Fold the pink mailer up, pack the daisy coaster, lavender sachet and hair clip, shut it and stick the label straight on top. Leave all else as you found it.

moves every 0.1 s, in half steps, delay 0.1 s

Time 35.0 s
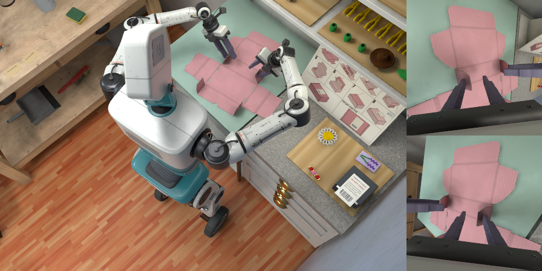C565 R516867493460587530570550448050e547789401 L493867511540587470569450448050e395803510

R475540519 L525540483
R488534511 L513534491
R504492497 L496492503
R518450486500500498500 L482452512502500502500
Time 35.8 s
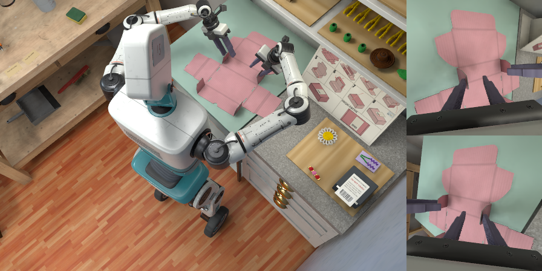C565 R523860488467591524573541445050e547783398 L487860516533591476573459445050e392797511

R532482477491500487500 L468482523509500513500
L489494506
hold
hold
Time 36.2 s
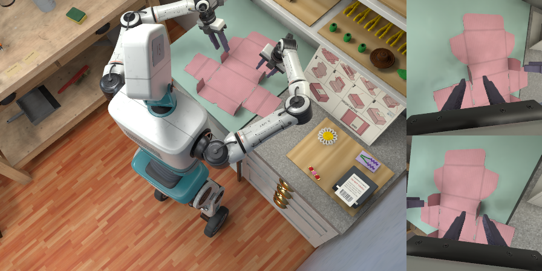C565 R527858485472594521575535444050e547780398 L483857519528594479575465444050e392795511

hold
hold
hold
R498500500
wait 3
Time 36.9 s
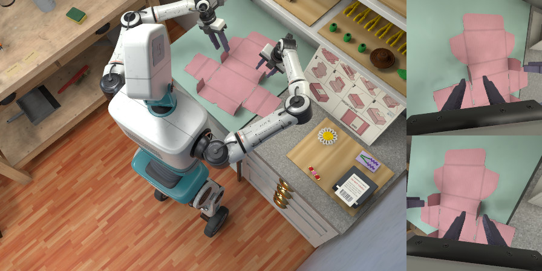C565 R527858485472594521575535444050e547780398 L483857519528594479575466444050e392795511

R506502458492500489528e504474481 L458502494508500511529
R514504418483500479540 L416504487517500521540
R513506403483500475540 L405508483517500523540
R511518406483500477540 L409520484515500523540e453480499
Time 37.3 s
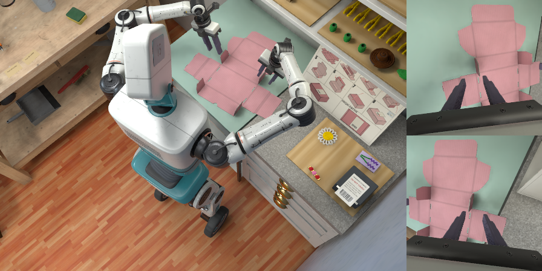C565 R529858471485598512579519441050e549773391 L468858516516598489579480441050e383792512

R512540418486500482540 L420540488512502520540
R508556429489500486529 L430554488509502516528
R503560446490500492500 L449560488506500511500
R501558465493500495500 L467558490504500507500
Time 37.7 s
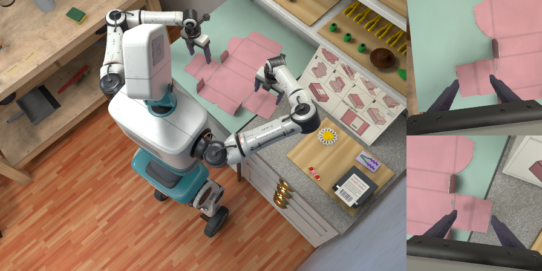C565 R530869455496600504580506440100e551773386 L453869514505600497580495440096e375792512

R501554485497500496500e500514510 L487552495
R500546498 L497544496
R495524503 L505526497
R491508506 L509508494
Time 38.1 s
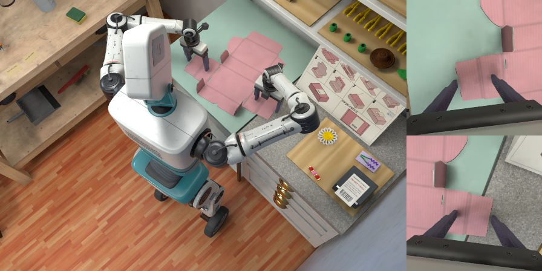C565 R530879454497600502580503440101e551776388 L451879513503600498580496440099e376796512

R487500509 L511500494
R488498511 L511498494
R489488508 L509488494
R489478508 L511476492
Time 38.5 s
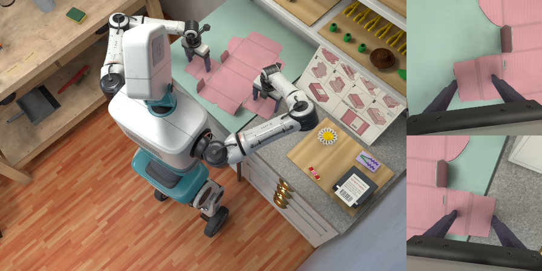C565 R529878454498600501580502440102e550776390 L452878512501600498580498440100e378796512

R488466511 L514466489
R482462514 L520462486
R477462517 L525464481
R473466520 L527468480
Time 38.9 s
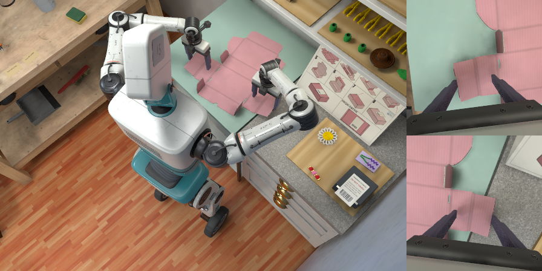C565 R527870456499600501580502440102e549773390 L454870511501600499580499440101e379793512

R470472522 L530472478
R466476525 L534476475
R464480526 L535482472
R473484520503500505500 L528488478497500495500
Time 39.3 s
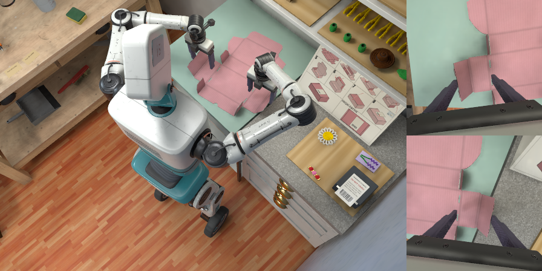C565 R522865460498600501580502440101e547770393 L460864507501600499580498440100e384790512

R507496496509500513500e515502464 L495500503491500487500
R541508471514500520500 L461512528483502479500
R544518466517500523500 L457520531481500475500
R532528475517500525500 L468526523483500475500
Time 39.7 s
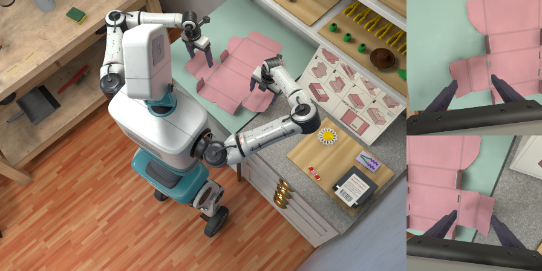C565 R527866456486598510579517441100e552774380 L455866510513599489579483441099e371794512

R514542491517500523500 L486540511483500477500
R497548505514500518500 L504550499486500480500
R479536517503500504500 L522536485497500495500e513512502
R466518525494500489500 L534518475508500509500
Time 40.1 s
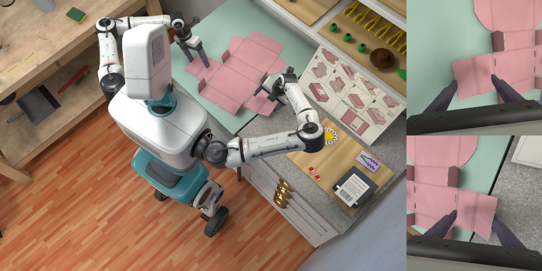C565 R527874456475595518576531443101e555782375 L454874511525595481576469443100e365799510

R459514531489500484500 L541516469511500516500
R463516528486500482500 L538520474512500520500
R470516522485500478500e466476584 L532520475514500520500
R472514522485500478500 L528518478514500520500
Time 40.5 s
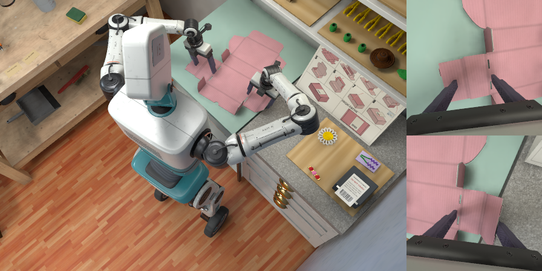C565 R520877461490599508579513440101e549777392 L462877505510599493579488440100e381797512

R475510519489500486500 L525514481509500513500
R478506515494500493500 L523508483505500505500
R480502514 L521504483
R481498516 L520502486
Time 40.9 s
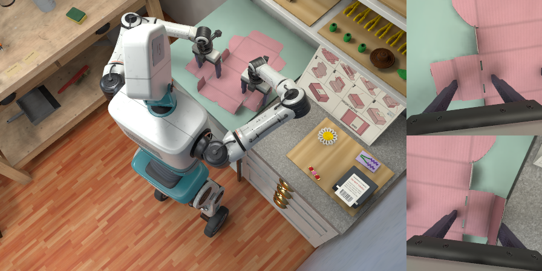C565 R515879465497600502580503440101e544776403 L466878502502600499580498440100e392797511

R490486510 L513490491
R491474508 L509476494
R495470503 L505468497
R495470503 L505468495
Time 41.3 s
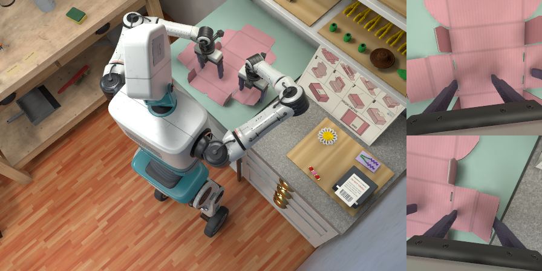C565 R513874466497600502580504440100e543774403 L468874500503600498580497440099e393795511

R493470506 L507472494
R489472508 L511472494
R487474509 L513474491
R489476508 L511476492
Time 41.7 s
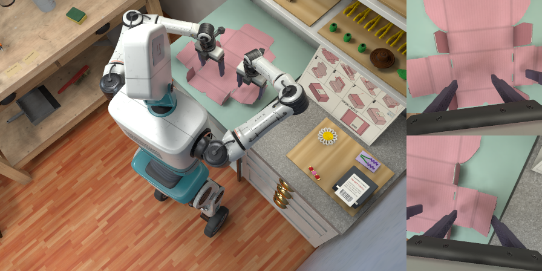C565 R511868468497600502580504440100e542771403 L470868499503600498580496440099e394792511

R509480494 L491480508
R532484477e514486469 L470484522
R541476469 L459474529
R543460469 L457460531
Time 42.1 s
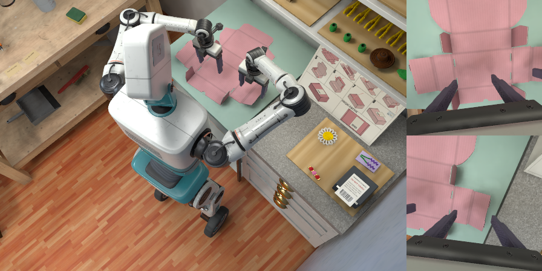C565 R516863464497600503580504440100e545768397 L465863502503600498580496440099e389790512

R541442469 L459444531
R535436472 L462436526e465466499
R521458483 L478458515
L493486506
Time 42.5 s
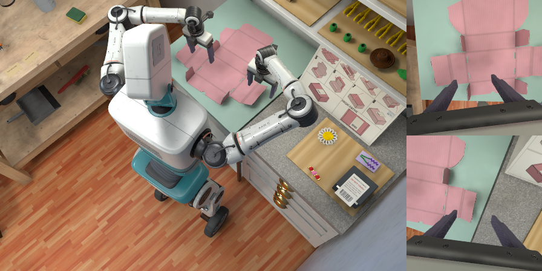C565 R524851458497600503580504440100e547765387 L458851508504600498580496440099e381785512

hold
hold
R488520513506502507500 L477506527494502493500
R477542525511506516500 L454510556489504486500
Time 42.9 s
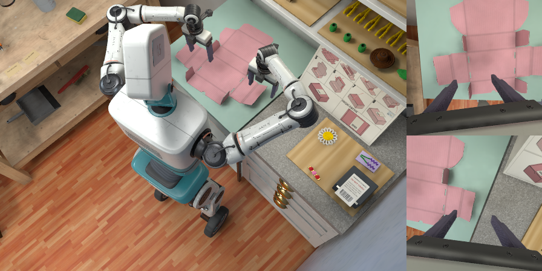C565 R523853460495600504579507439100e548766388 L456851510505600496579494440099e377785512

R475548528514506518500 L445512568487504484500
R480546522513504516500e511530496 L444510567487504484500
R485544517513504516500 L447514562486504482500
R488544513513502516500 L451524559486504480500
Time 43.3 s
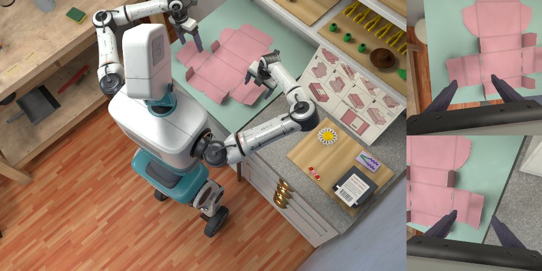C565 R518863465482597514575523438100e550773387 L444854525518597485575477439099e361790510

R492542510511500514500 L460546545483502477500
R495538505508500511500 L473566528478500474500
R491526506507502507500 L488570513481500475500
R490516510 L502560500488500482500
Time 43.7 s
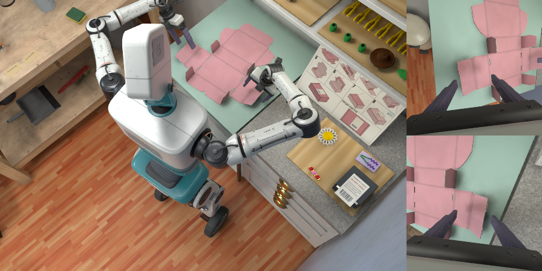C565 R516872467475594521572533440100e552781385 L438867532535589470568454443099e354799507

R488510511500500502500 L512536489494500491500
R486508511 L518512486
R486506511 L520500486
R484506511 L519496484
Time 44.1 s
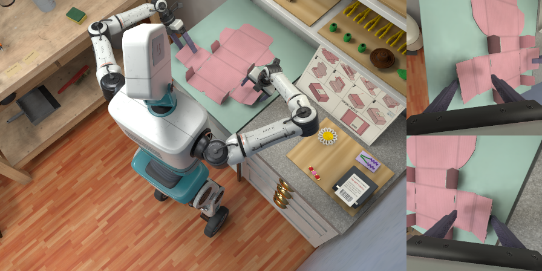C565 R513874469474594522572534440100e552782388 L441871529539586468566450445099e355801507

R482506514499500496500 L516486487
R481504516497500495500 L514480489500500502500
R483506516495500495500e483488536 L518494486506500507500e511484506
R486506513495500495500 L523516481513500514500
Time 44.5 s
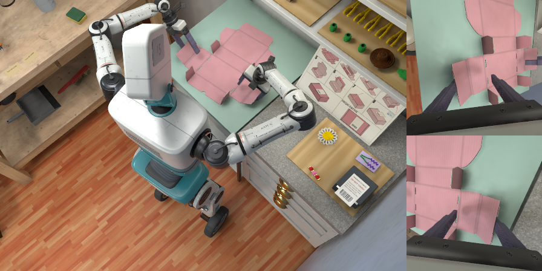C565 R510875472477595519573530439101e549780395 L445869526536588470568453444099e357799508

R487506509497500495500 L526526478516500519500
R489506508497500495500 L525528481516500519500
R486510513492500489500 L519526484517500521500
R479514517486500482500 L516522487519500525500
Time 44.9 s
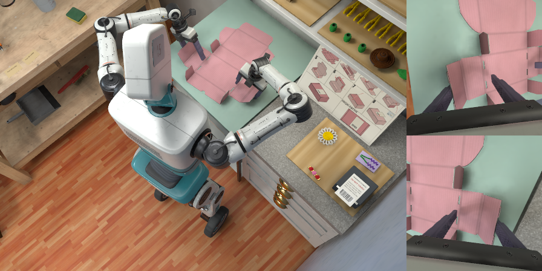C565 R507876474484598514575522437101e545778402 L450875522522596482574472439099e365798510

R479516517483500479500 L516518489522500526500
R481514516484500481500 L516516487519500525500
R483508516489500488500 L516512487514500518500
R484504513 L516508487508500511500
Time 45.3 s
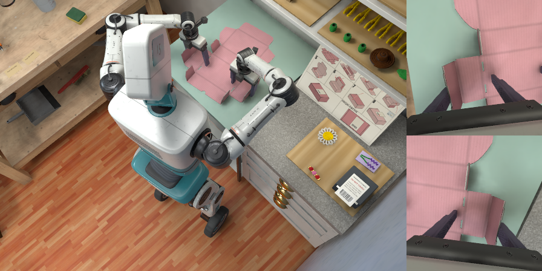C565 R503878478497600502577504436101e535778416 L453878519505600496577494436099e377796512

R486500511 L518502486
R480498514 L523498481
R482490514 L524490479497502496500
R486480509505498505500 L529482472
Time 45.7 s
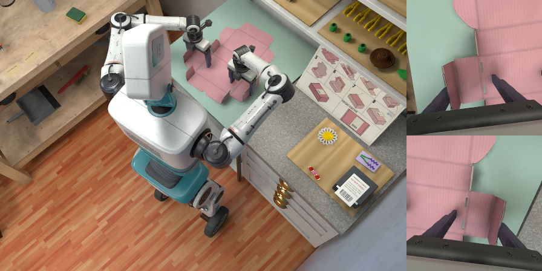C565 R503878478499600500576500436103e533777417 L454877519500600500577500437102e380795512

R494472499505496505500 L536476458495500495500
R500474492505496505500 L542476446494498493500
R507476484506494507500 L549480439494496493500
R512478479506494507500 L552482434494496493500
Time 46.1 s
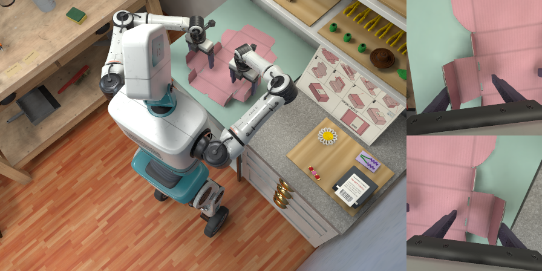C565 R506872474499600500578501438102e536774412 L459871512499600501579501439102e385793512

R514480479505494505500 L552484434493496493500
R512480481e518482468 L549486439493496493500
R504482489503496505500 L541488451
R503482493 L527486470494498493500e512492500
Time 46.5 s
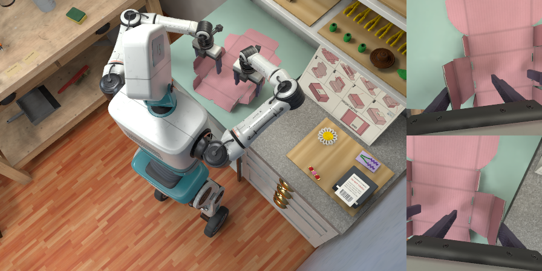C565 R509868470498600502580503441101e540770406 L468867500500600500580499441100e393792511

R515482485 L499486496
R532482475500500500500 L471484518
R543474471 L459472529
R545460468 L455458532
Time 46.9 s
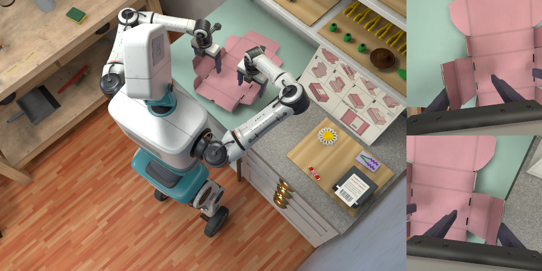C565 R515863465497600502581504441100e544768399 L464863502503600498581496441099e387789512

R541442469 L459442529
R535436472 L464436526
R522458485 L479458517
L493488506
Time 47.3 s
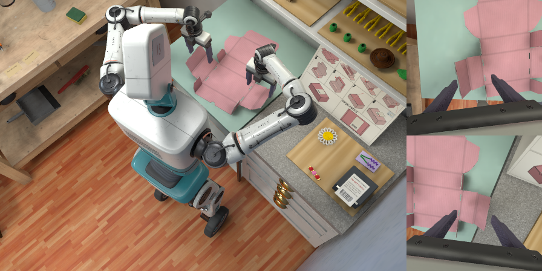C565 R522851459497600503581504441100e547764389 L456851508504600498581496441099e379785512

R502500500 L500502500500500502500
L500502500
R495502497502500498483 L504500501500500502482
R467506490511500492500e494480491 L530506516495500505500
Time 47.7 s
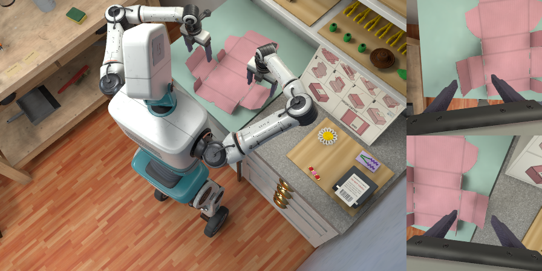C565 R522851459498600503581503441100e547764389 L457851508503600498581497441099e380785512

R439512480519500484465 L559512531491500508463
R428512476524500479500 L571514537490502510500
R427512474526502478480 L571514537492502510460
R427512474525502481500 L564520534494500509466
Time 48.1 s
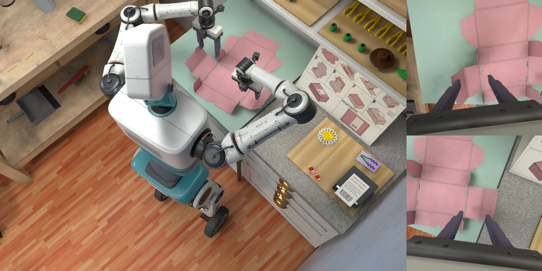C565 R508854454513597520581501441048e543756390 L471854515495599490580498441059e400787510

R428514476523500483489 L557528529493500507477
R443528481518502486500 L544536524497500505500
R460544486512502489497 L530542516499500504497
R478552492507500494500 L517546511
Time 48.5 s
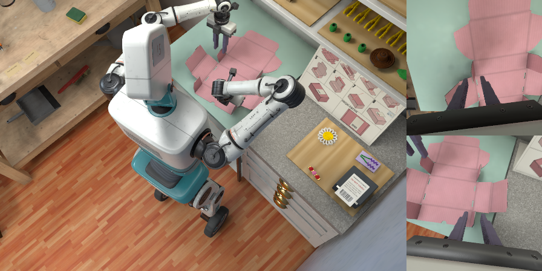C565 R495860450525591533581499441034e534755404 L481861520489598486581500441033e418791503

R493554497502500500496 L507550505502500500497
R500556500 L502550502
R500552500e499536525 L500546500
R500530500e497520515 L500528500
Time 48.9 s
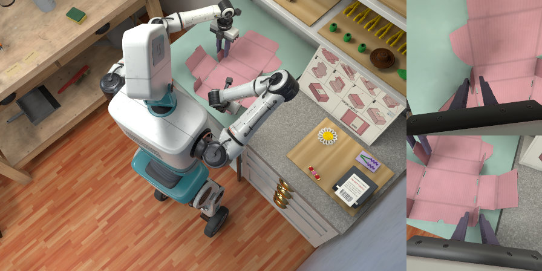C565 R494872450525591534581500441030e533764412 L481872521489598486581500441030e419797502

R500508500e499506504
Re500500500
R500500500500500500470 L500500502500500500470
R500500500 L500500502
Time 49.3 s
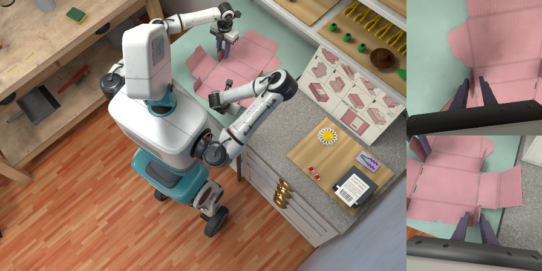C565 R494873450525591534581500441030e533765412 L481873521490599486581500441030e419797502

hold
hold
hold
hold
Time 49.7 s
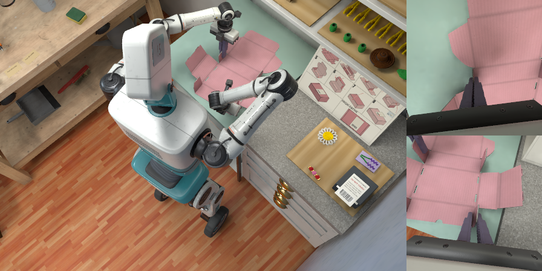C565 R494873450525591534580500441003e533765412 L481873521489598486581500441002e419797502

R500500502498500502500 L500500500502500498500
R503498504489500508500 L500498498511500492500
R505494505478500515500 L497494496521500483500
R506494507471500520500 L495492495527500480500
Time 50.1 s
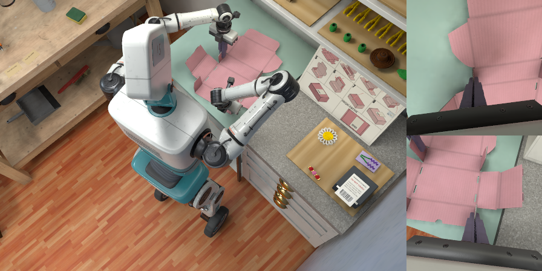C565 R494872450520595526581499441002e535762409 L481872520496600496580500441002e411795506

R506492507472500522500 L494494493527500480500e431476524
R506494507472500522500 L494494493529500480500
R506494509471500520500 L494496493528500478500
R506494509472502522500 L493496493526500478500
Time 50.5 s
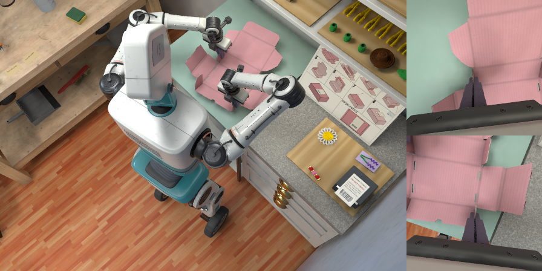C565 R496871452503600503581499441002e539764405 L480870519513597518581501441002e397791511

R506496509472502522500 L493496493527500480500
R506496509472500522500 L494498491529500480500
R506498509471500520500 L494500491529502480500
R506498509471500520500 L492500491529502480500
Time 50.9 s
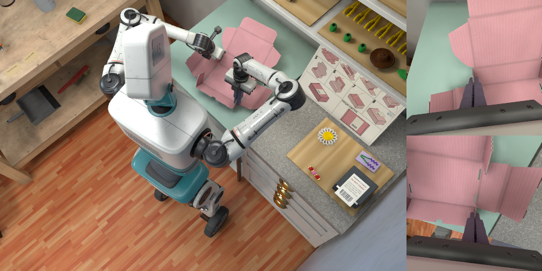C565 R497869454486597480581500441002e540773408 L478869516529587540581500441002e390791512

R506498511471500520500 L492502491527500480500
R508500511473500520500 L492502491527500480500
R506500511473502520500 L492504491527500482500
R504500509477502517500 L494504493522500485500
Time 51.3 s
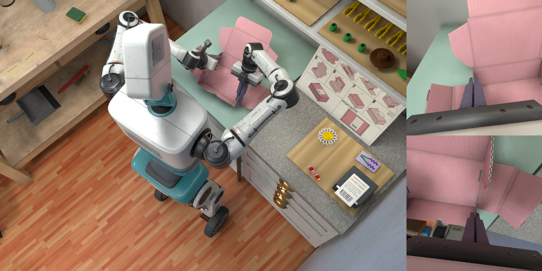C565 R499869456471587460581500441002e536783415 L477868514542570557580500441002e387796512

R504502507484500513500 L495504497514500489500
R503502505488500511500 L497504496513500491500
R503500505487500509500 L502506487511500492500e545460499
R503500505489500508500 L499504494509500492500e574412493
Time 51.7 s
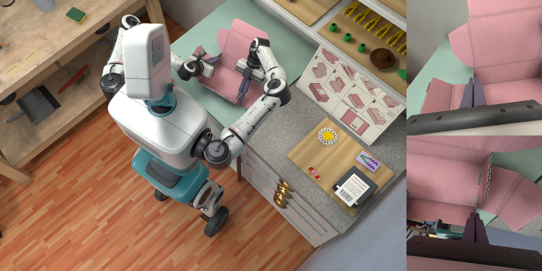C565 R499869457464578449581499441002e531790421 L476868513548559565581500441002e391796511

L498504500504500497500e549436492
hold
hold
hold
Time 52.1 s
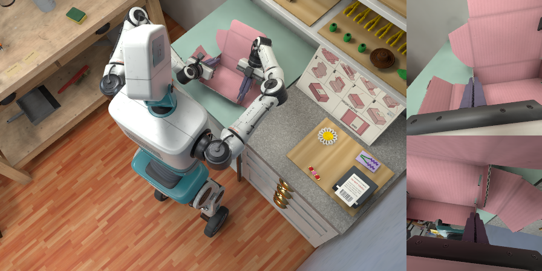C565 R500869457462576448581500441002e530792422 L476868513549557566580500441002e397787510

L500500500500500500500
hold
hold
hold
L500500500
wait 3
L502500500500500500528
hold
hold
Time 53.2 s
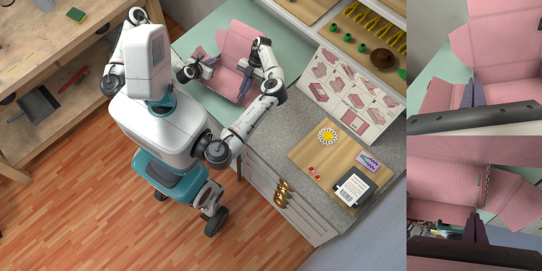C565 R500869457462576448581500441002e530792422 L475868513548558566581500441002e397787511

hold
hold
hold
L501500504498500502500
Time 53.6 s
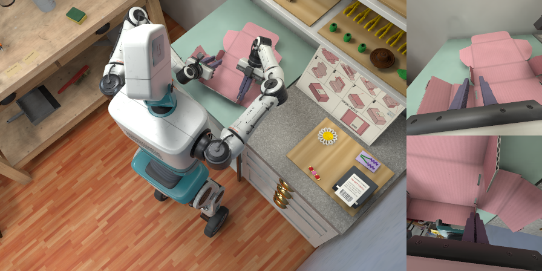C565 R500869458462577448581500441002e530792422 L475868512549558566580499441030e397787510

R499502496509500494500 L499492506486500513500
R496502493518500486500 L497480507470500524500
R494500491521500483500 L499472504461500528500
R494500493520500486500 L498470502459500529500
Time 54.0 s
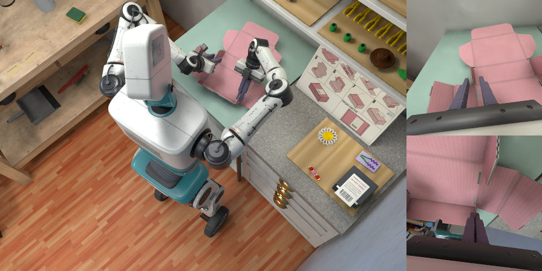C565 R499869457469585458581500441002e535785416 L475865514538576553580501441030e392776510

R494502493520500486500 L502474508459498529500
R496502491520500486500 L507478515459498529500
R496502491520500486500 L512482520459500529500
R494502493520502486500 L513484524459500529500
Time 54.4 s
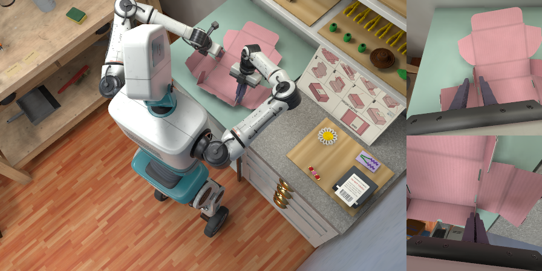C565 R498869455481594473581500441002e539777410 L477859517519594527581500441030e394769508

R494502493520500488500e506468480 L513486524461500528500
R496502493518500488500e503468483 L513484524462502526470
R497502495513500491500 L509488514473502518500
hold
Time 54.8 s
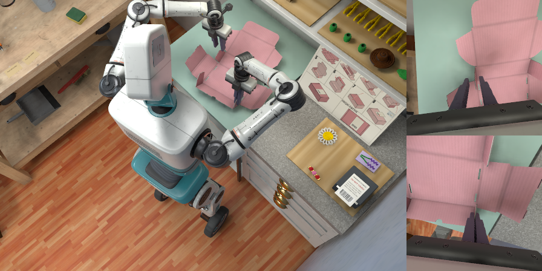C565 R497870454490599486580500441002e540771406 L479856522501600500580500440030e407775506

hold
hold
hold
hold
